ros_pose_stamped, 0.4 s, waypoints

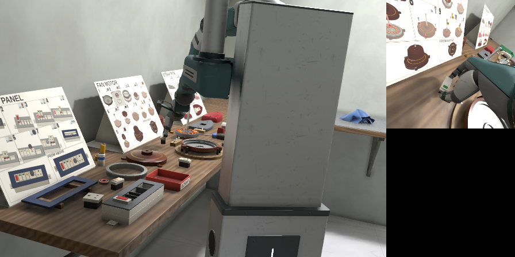R 747 139 51, 4 23 -97, 99 -14 1, 25, tips 15 20 124, 15 75 125, 7 44 70. Base. Camera -1058 425 504, 95 -21 -22, -20 -98 10
pose: {position: {x: 0.7470, y: 0.1388, z: 0.0506}, orientation: {x: -0.750, y: -0.651, z: -0.092, w: 0.076}}
gripper: {position: 0.0247}
thumb: {thumb_x: 0.0147, thumb_y: 0.0196, thumb_z: 0.1243}
index: {index_x: 0.0151, index_y: 0.0748, index_z: 0.1255}
middle: {middle_x: 0.0065, middle_y: 0.0438, middle_z: 0.0703}
base: {forward: 0.0000, left: 0.0000, turn_left: 0.000}

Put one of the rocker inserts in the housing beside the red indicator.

pose: {position: {x: 0.6846, y: 0.1587, z: 0.1081}, orientation: {x: -0.643, y: -0.764, z: 0.033, w: 0.049}}
gripper: {position: 0.0091}
thumb: {thumb_x: 0.0157, thumb_y: 0.0346, thumb_z: 0.1213}
index: {index_x: 0.0170, index_y: 0.0613, index_z: 0.1234}
middle: {middle_x: 0.0065, middle_y: 0.0438, middle_z: 0.0661}
base: {forward: 0.0002, left: 0.0000, turn_left: 0.000}
